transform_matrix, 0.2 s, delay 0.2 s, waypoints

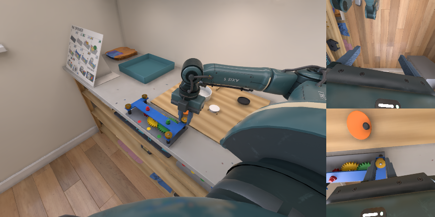R 352 -342 60, 0 0 -100, -94 -35 0, 26. L 289 269 150, 0 0 -100, 0 100 0, 110. Base. Head -36 42. Camera 97 -49 456, 60 -44 -67, -59 -81 0
right matrix: 0.346 -0.938 -0.003 0.352 -0.938 -0.346 0.002 -0.342 -0.003 0.002 -1.000 0.060; gripper: 0.026
left matrix: -1.000 0.000 0.000 0.289 0.000 1.000 0.000 0.269 0.000 0.000 -1.000 0.150; gripper: 0.110
base: 0.000 0.000 0.000
head: -0.629 0.730

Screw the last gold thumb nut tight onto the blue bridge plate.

right matrix: 0.328 -0.945 -0.002 0.352 -0.945 -0.328 0.002 -0.342 -0.003 0.002 -1.000 0.061; gripper: 0.032
left matrix: -1.000 0.000 0.000 0.289 0.000 1.000 0.000 0.268 0.000 0.000 -1.000 0.150
